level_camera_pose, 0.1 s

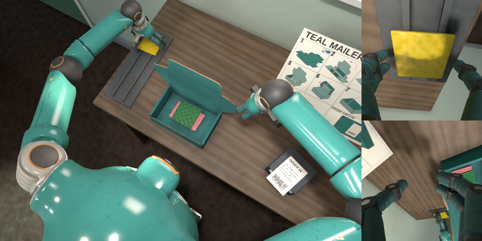R 155 829 313, -5 96 27, -83 11 -55, 45, tips 0 -31 145, 12 31 146, -12 30 147. L -211 1004 676, 8 99 14, -90 1 44, 102, tips 0 59 146, 12 -60 147, -12 -60 148. Base. Camera 1042, -8 95 31, 100 8 0
R539707328495596527417511445045t500500500i500500500m500500500 L447751419508599514410501544102t500500500i500500500m500500500 B500500500

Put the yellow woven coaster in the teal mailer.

Rt500501500 L447753419508599514410501544084t500491500i500511499m500510499
